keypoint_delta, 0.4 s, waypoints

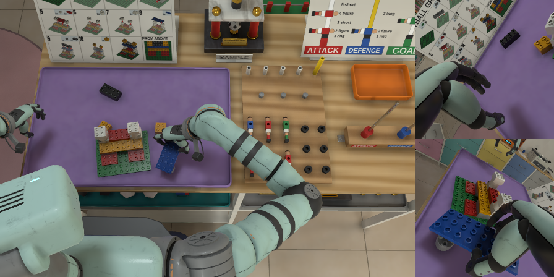R -99 1067 365, -8 98 -19, -93 -1 37, 27, tips 13 13 91, 13 67 92, 5 37 53. L -481 1026 418, 0 100 0, -30 0 -95, 43, tips 12 -11 104, 20 -67 105, 5 -67 105. Base. Camera 1949, 0 94 35, 100 0 0

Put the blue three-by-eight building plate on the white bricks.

R451473518450497499493496509t500505499i501495499m500500500 L500500500499500496502500504t500500500i499499500m500500500 B500500500
